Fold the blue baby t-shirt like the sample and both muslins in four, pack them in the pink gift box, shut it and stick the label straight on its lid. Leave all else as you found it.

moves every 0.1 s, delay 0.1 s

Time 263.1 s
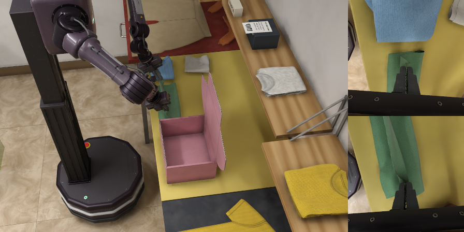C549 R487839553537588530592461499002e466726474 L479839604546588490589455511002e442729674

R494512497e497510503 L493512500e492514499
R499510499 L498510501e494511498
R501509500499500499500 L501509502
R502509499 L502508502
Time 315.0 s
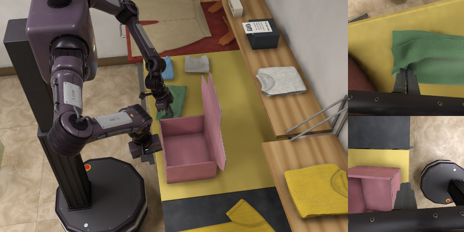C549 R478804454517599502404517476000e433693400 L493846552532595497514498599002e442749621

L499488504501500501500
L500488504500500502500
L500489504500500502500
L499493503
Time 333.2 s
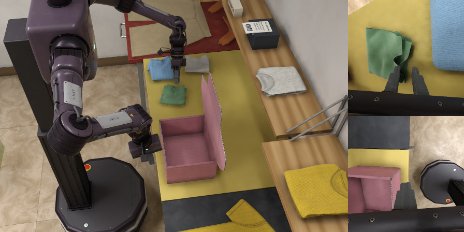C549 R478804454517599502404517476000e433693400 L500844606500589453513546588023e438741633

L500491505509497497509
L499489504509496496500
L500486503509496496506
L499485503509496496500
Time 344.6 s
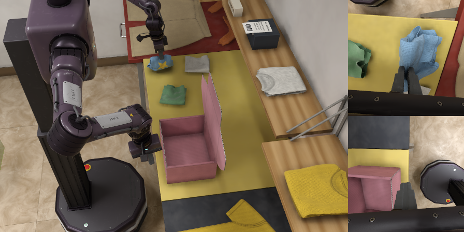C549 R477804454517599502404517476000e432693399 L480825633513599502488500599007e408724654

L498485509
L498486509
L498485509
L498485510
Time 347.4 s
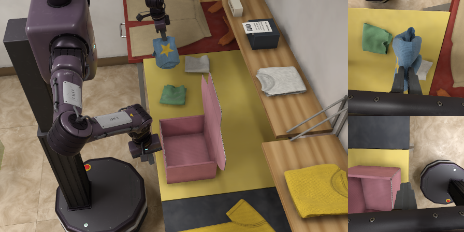C549 R477804454517599502404517476000e432693399 L486789621518598502491500600007e411714657

L502496485e512501497
L500498495
hold
hold
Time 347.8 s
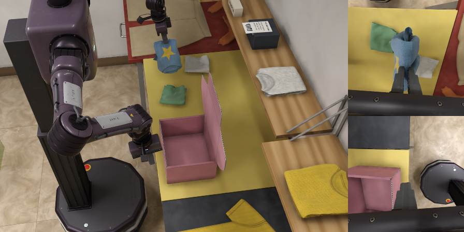C549 R478804454517599502404517476000e433693400 L487787614519598502491500600007e415715656

hold
hold
hold
hold
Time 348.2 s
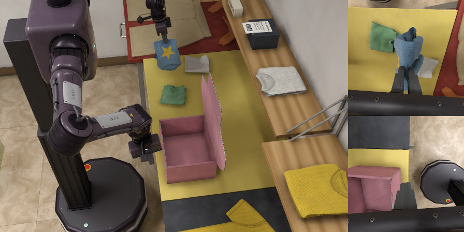C549 R477804454517599502404517476000e433693400 L487787615519598502491500600007e415715656

hold
hold
hold
hold
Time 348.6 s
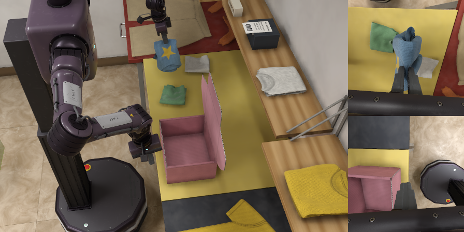C549 R477804454517599502404517476000e432693400 L487787614519598502491500600007e415715656

hold
hold
hold
hold
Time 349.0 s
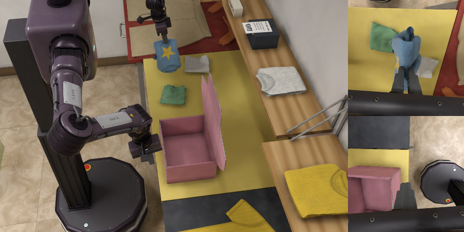C549 R477804454517599502404517476000e432693400 L487787615519598502491500600007e415715656

hold
hold
hold
hold
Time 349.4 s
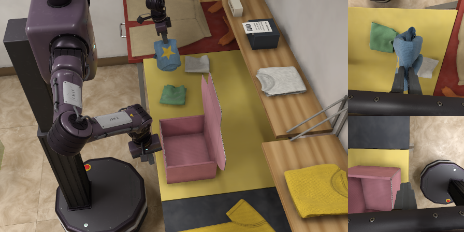C549 R477804454517599502404517476000e432693400 L487787615519598502491500600007e415715656

hold
hold
hold
hold
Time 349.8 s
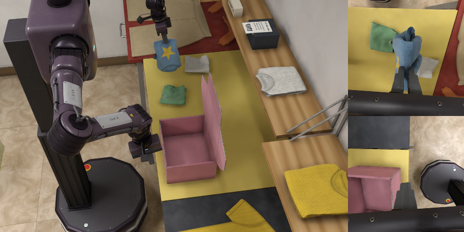C549 R477804454517599502404517476000e432693400 L487787615519598502491500600007e415715656

hold
hold
hold
hold
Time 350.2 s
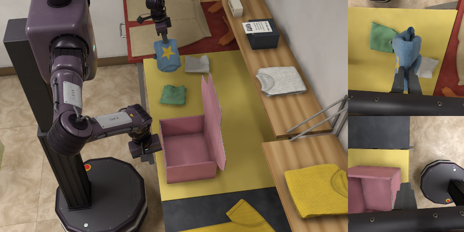C549 R477804454517599502404517476000e432693400 L487787615519598502491500600007e415715656

hold
hold
hold
hold
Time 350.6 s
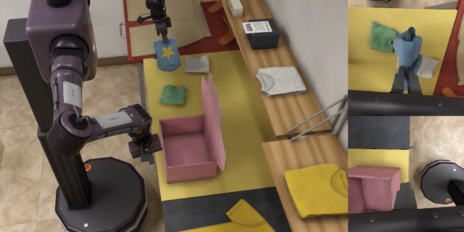C549 R477804454517599502404517476000e432693400 L487787615519598502491500600007e415715656

hold
hold
hold
hold
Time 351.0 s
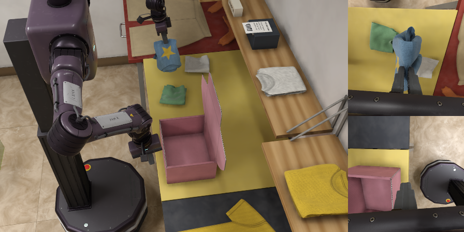C549 R477804454517599502404517476000e432693400 L487787615519598502491500600007e415715656

hold
hold
hold
hold
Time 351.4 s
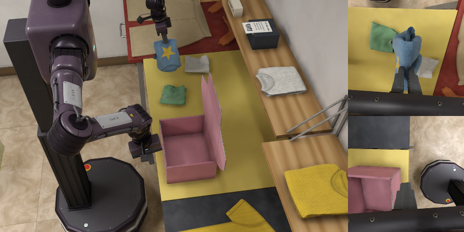C549 R477804454517599502404517476000e432693400 L487787615519598502491500600007e415715656

hold
hold
hold
hold
hold
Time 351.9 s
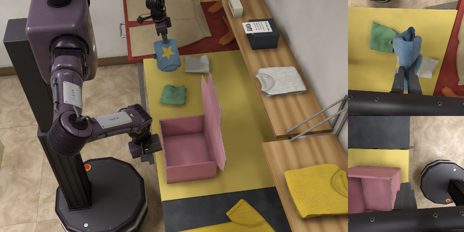C549 R477804454517599502404517476000e432693400 L487787615519598502491500600007e415715656

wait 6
R499495500e500497500 L499495500e502496499
R499487500e500489500 L499487500e502488499
R498481499e499484500 L499481500e502482500
R498480499e499483500 L498481500e502483500
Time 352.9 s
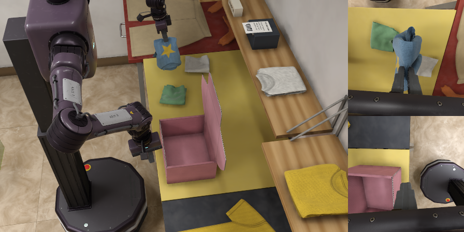C549 R478801454517599502404517476000e433690400 L487783615519598502491500600007e415712656

R498485500e499488499 L498484500e501486499
R499493500e499496499 Le501493499
Re498503499
hold
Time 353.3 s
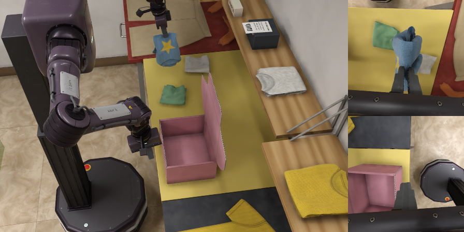C549 R477796454517599502405517476000e433684400 L487778614519598502491500600007e415706656

hold
hold
hold
hold
B500496500
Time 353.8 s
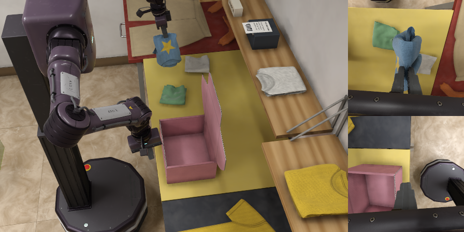C549 R477796454517599502404517476000e432684399 L487778614519598502491500600007e415706656

B500486500
B501473501
L500498495501500500500 B501462501
B501453501
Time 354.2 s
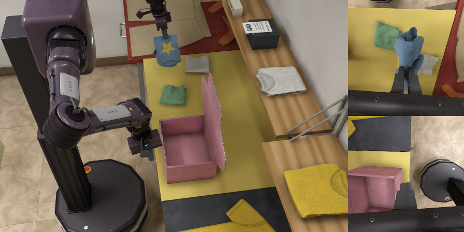C549 R478795450517599502405517475000e434684394 L488779611519598501491501600007e416706650

B501448501
R498499498 L498498498 B501446501
B501448501
B501453501
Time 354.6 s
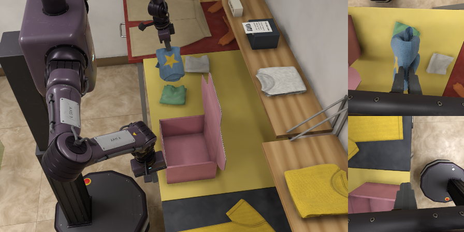C549 R483796426517599503405517475000e438684372 L492778587519598502491499600007e420706628

B500461501
B500472500
B500483500
hold
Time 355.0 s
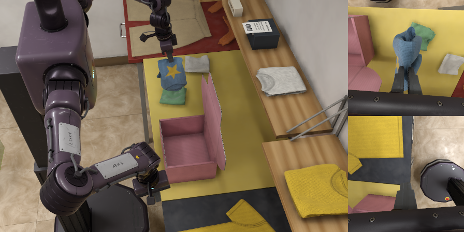C549 R486796409517599503405517475000e441685355 L494778569519598503491499600007e422706611

hold
hold
hold
hold
